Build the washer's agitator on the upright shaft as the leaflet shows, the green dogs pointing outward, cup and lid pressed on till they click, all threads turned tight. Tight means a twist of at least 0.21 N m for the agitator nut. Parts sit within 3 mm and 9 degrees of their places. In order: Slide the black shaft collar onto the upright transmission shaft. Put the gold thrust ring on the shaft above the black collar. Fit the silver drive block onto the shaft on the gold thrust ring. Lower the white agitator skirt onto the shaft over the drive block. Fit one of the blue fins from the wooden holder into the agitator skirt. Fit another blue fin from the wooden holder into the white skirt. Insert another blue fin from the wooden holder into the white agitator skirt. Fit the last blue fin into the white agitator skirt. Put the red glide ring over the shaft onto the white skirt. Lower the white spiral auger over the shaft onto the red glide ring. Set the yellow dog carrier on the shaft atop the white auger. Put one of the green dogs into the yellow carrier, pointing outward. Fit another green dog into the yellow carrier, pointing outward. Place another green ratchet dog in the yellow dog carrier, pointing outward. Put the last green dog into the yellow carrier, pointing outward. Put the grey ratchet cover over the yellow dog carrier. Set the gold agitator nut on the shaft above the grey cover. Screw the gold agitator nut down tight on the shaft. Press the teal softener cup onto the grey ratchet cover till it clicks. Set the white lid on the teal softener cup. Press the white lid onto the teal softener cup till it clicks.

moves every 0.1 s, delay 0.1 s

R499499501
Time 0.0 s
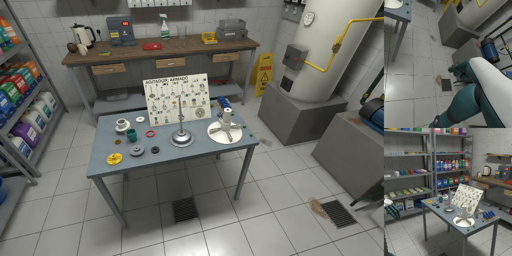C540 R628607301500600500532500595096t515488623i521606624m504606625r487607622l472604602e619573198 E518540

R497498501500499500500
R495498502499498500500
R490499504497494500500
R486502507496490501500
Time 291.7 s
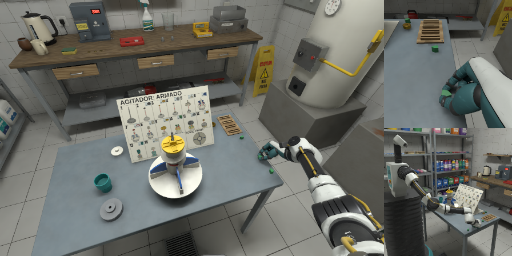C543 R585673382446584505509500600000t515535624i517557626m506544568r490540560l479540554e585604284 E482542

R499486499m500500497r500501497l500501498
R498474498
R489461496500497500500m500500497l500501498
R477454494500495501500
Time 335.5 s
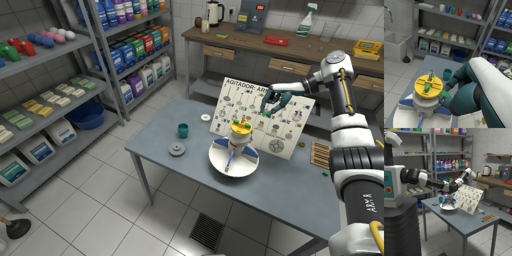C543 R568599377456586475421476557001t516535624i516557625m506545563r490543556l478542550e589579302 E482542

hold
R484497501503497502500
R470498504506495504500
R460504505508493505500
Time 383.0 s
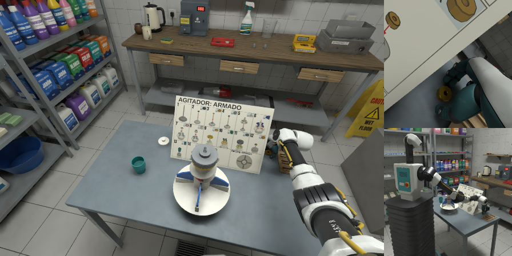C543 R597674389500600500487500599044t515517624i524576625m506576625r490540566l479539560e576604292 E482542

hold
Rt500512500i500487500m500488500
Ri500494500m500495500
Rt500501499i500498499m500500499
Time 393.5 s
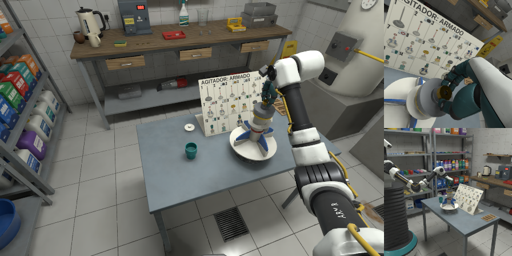C543 R575601394499600500512500599020t514529624i524565625m506563625r490543556l478542551e573595302 E482542

R499499499499566499500
R499499499499565499500
R499499499500562499500
R499499499500554499500t504521494
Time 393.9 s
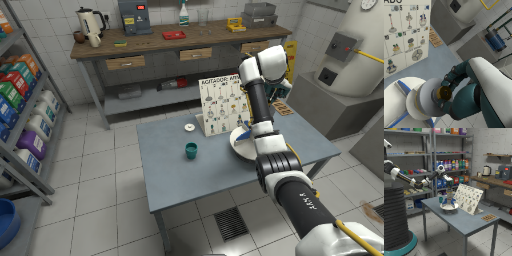C543 R576601394499600500583501556020t514528624i524564625m506562625r490543556l478542551e552593311 E482542

R499499499500544499500
R499498499500537499500
R499499500500533499500
R499499499500528500500
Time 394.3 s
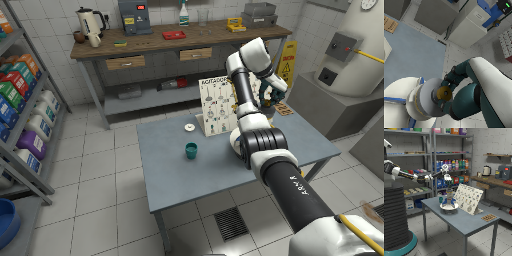C543 R576601394500600500600500504020t514528624i523564625m506562625r490543556l478542551e542580319 E482542

R499498499500517500500
Rt506522493
hold
hold
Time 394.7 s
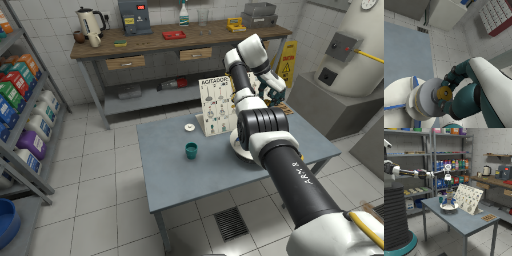C543 R576601394500600499596500473020t514528624i523564625m506563625r490543556l478542551e540569323 E482542

R499499499500497499500t503513497i499493498m500495498
R499499500500492499500t500502500i500499500m500499500
R499499500500481500500t500498500i500502500m500502500
R499499499501470501500t499496500i500503500m500504500
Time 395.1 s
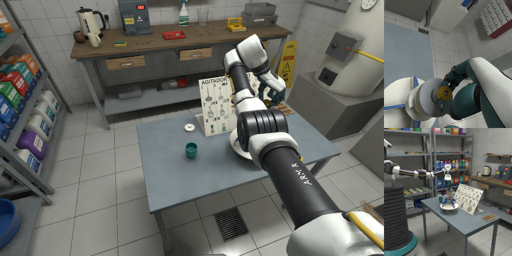C543 R576601394501600499597499477021t514527624i524564625m506563625r490543556l478542551e540571322 E482542

R499499499501459500500t500495500i500505500m500506500r500499501l500499501
R499498498501453500500t501497500i500505500m500506500r500499502l500498504
R499497497500449500500t501499500i500503500m501504500r500498506l500499503
R500497497500445500500m501501500r500499504l501498503
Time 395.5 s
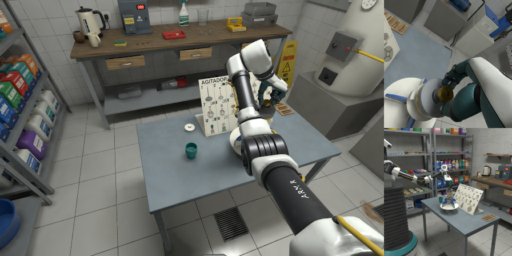C544 R575601394500600500597500524032t514522624i524570626m506569625r490542557l478541553e545587315 E482542

R500497498500442500500r500499506l501499504
R500497499501441500500r500499505l501499504
R499497499501440500500t501501500r500499503l500501503
R499497498500441500500r500500502l500500502
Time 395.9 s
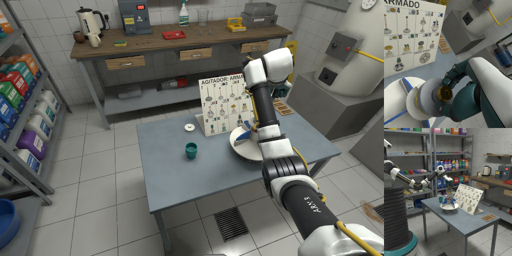C543 R576601394500600500555500583033t514523624i524571625m507570625r490540564l479539558e560597306 E482542

R499497498500441500500
R500497499500441501500
R500497499500442501500
R501496499500445502500
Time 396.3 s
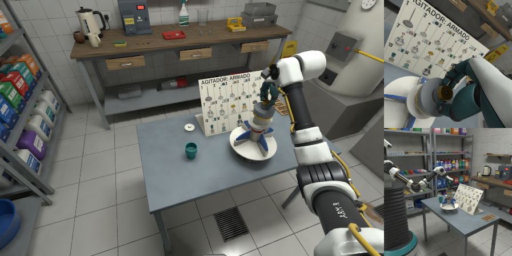C543 R575601394501600500481501598032t515523624i524571625m507570625r490540566l478539560e578592301 E482542

R500497499500449501500
R500497499501457501500
R499498499501463501500
R500497499500468500500
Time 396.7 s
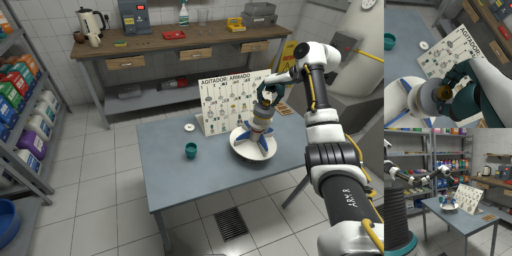C543 R575601394500600500424500565032t515523624i524571625m507570625r490540566l478539560e578581308 E482542

R499497498500476500500
hold
hold
hold
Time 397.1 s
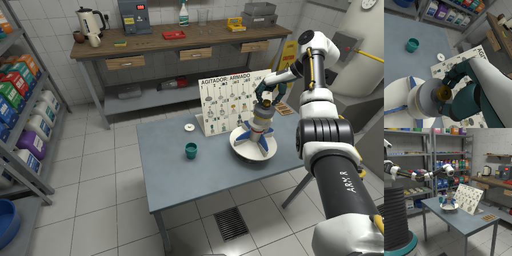C544 R575601394499600500408499538032t515523624i524571625m507570625r490540566l478539560e572570315 E482542

hold
hold
hold
R498499497
hold
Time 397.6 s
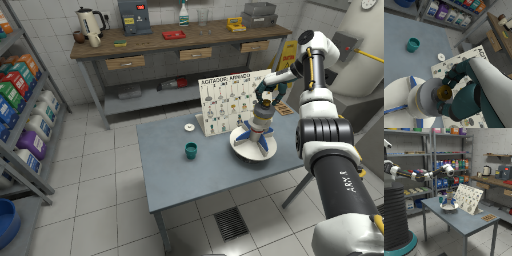C543 R576601394500600500408500538032t515523624i524571625m507570625r490540566l478539560e572570315 E482542

hold
hold
R499498498500503500500t500510500i500490500m500491500
R499497498500508499500t500503500i500498500m500499500
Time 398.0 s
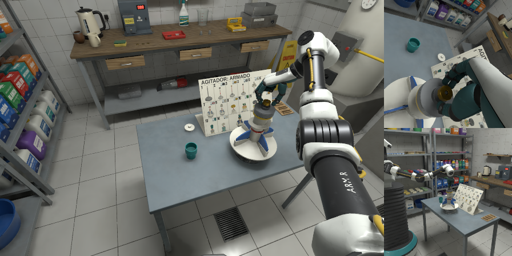C543 R575601394500600500408500539031t515524624i524570626m507570625r490540566l478539560e572571315 E482542

R500497498500519499500t500510498i499495499m500495499r500500498l500501498
R500498498500530500500t501517495i499493498m499493497r500500497l501500497
R499498498500541500500t502521493i499490497m499491496l501501497
R498498498500548500500t502518494m499491496r500500497l501501497
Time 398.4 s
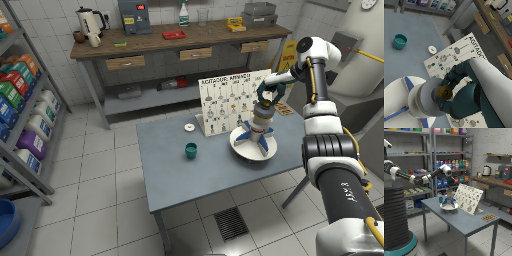C543 R576601394500600500422500563022t515529624i524566625m506567625r490540564l479539557e577578310 E482542

R498498499500554500500t502519494i498489497m500489496r500500497
R498498499501557500500r500500497l500500498
R498498499501559500500r500500497l500500498
R499498499501560500500t502520494l500500498
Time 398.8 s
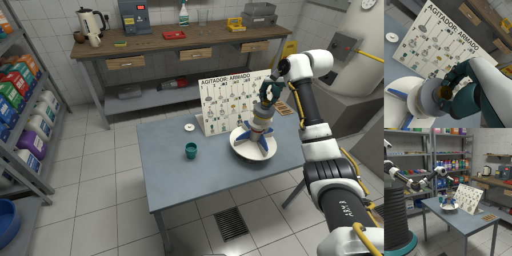C543 R575601394501600500480500598021t515529624i524565625m507566625r490540560l479540555e580590302 E482542

R499498499500560501500r500501497l500501498
R499498499500559500500
R499498499499559500500
R500498499499559499500r499501499l500501499
